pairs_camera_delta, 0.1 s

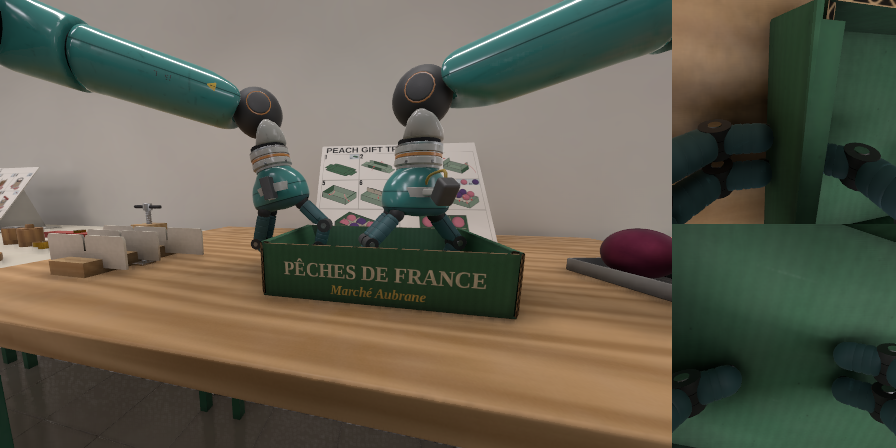R 105 73 313, -2 99 12, -99 0 -12, 52, tips 0 -33 132, 12 36 134, -12 36 134. L -59 58 359, 26 96 7, 95 -24 -22, 17, tips 0 20 131, 12 -14 129, -12 -14 129. Base. Camera 116, 0 -99 -12

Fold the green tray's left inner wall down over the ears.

R: position x=+5 y=+15 z=-1 rotation rx=-0.8 ry=+0.1 rz=-1.3 grip=+1 thumb thumb_x=+0 thumb_y=-3 thumb_z=+2 index index_x=+0 index_y=-2 index_z=+1 middle middle_x=+0 middle_y=-1 middle_z=+2 | L: position x=-1 y=+0 z=+0 rotation rx=-1.0 ry=+0.4 rz=-3.0 grip=-17 thumb thumb_x=+0 thumb_y=-19 thumb_z=-13 index index_x=+0 index_y=+10 index_z=-5 middle middle_x=+0 middle_y=+10 middle_z=-5 | base forward=+0 left=+0 turn_left=+0.0
